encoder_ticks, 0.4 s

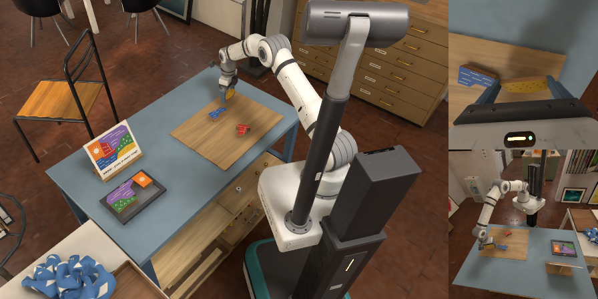R joints -16 61 66 0 53 144, 722 187 62, 0 0 -100, 79 -62 0, 98. Torso joints 545. Base. Camera -584 514 1138, 65 -15 -74, -23 -97 0
1868,2739,2801,2048,2648,3686,98,545,0,0,2048

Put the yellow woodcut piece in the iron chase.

1777,2645,2958,2052,2587,3532,88,545,0,0,2048
